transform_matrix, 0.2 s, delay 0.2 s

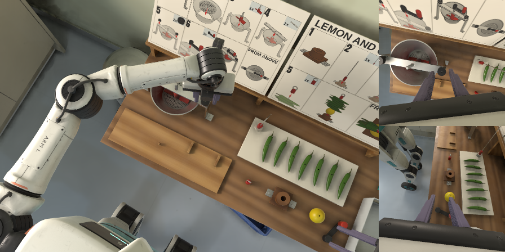R 421 -477 895, 2 54 -84, 100 0 2, 40. L 573 52 943, 0 0 -100, 40 -92 0, 42. Base. Camera 283 -59 1915, 19 11 -97, 51 -86 0
right matrix: -0.006 1.000 0.015 0.421 0.843 -0.003 0.538 -0.477 0.538 0.016 -0.843 0.895; gripper: 0.040
left matrix: 0.917 0.399 0.004 0.573 0.399 -0.917 -0.001 0.052 0.003 0.003 -1.000 0.943; gripper: 0.042
base: 0.000 0.000 0.000

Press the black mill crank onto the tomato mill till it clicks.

right matrix: 0.000 1.000 0.002 0.416 0.887 -0.001 0.462 -0.496 0.462 0.002 -0.887 0.822
left matrix: 0.826 0.564 0.004 0.559 0.564 -0.826 -0.003 0.083 0.002 0.005 -1.000 0.993
